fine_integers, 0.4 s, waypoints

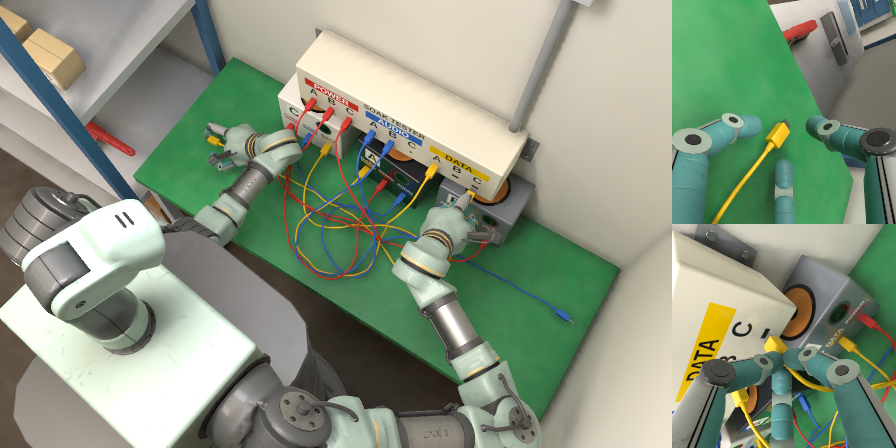R 576 -163 223, 81 12 -57, -57 -6 -82, 2, tips 0 -9 145, 9 2 147, -8 3 146. L 438 406 44, -13 81 -57, -9 57 82, 45, tips 0 30 146, 26 -15 146, -26 -15 146. Base. Camera 60 -323 1372, 27 26 -93, 63 -77 -3
57606,-16259,22260,-17144,15233,-7677,225,0,-884,14515,933,249,14675,-849,255,14642,43774,40577,4357,2076,-27160,-14168,4455,0,3013,14638,2626,-1530,14634,-2620,-1522,14630,0,0,0

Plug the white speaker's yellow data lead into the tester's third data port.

58460,-16217,22294,-17153,15258,-7628,0,0,-681,14420,78,39,14279,-74,54,14243,43764,40577,4372,2078,-27161,-14168,4445,0,3022,14637,2609,-1477,14635,-2641,-1547,14705,4,0,0
